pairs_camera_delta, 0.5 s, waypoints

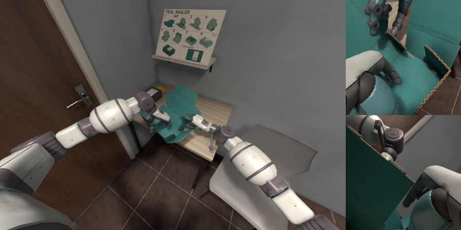R 84 44 767, -61 0 79, -54 -74 -41, 31, tips 21 23 153, 21 94 155, 9 54 93. L -82 94 784, -20 76 62, -90 11 -42, 67, tips 21 2 153, 22 -117 155, 9 -54 93. Base. Head 18 44. Camera 1425, 0 -72 -69

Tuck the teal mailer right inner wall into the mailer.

R: position x=+34 y=+28 z=-28 rotation rx=-2.3 ry=+0.2 rz=+4.2 grip=+1 thumb thumb_x=-1 thumb_y=+0 thumb_z=+0 index index_x=+0 index_y=+0 index_z=+0 middle middle_x=+0 middle_y=+0 middle_z=+0 | L: position x=-2 y=+4 z=+3 rotation rx=-0.7 ry=-0.6 rz=+1.0 grip=-1 thumb thumb_x=+0 thumb_y=-1 thumb_z=+0 index index_x=+1 index_y=+1 index_z=+0 middle middle_x=+0 middle_y=+0 middle_z=+0 | base forward=+0 left=+0 turn_left=+0.0
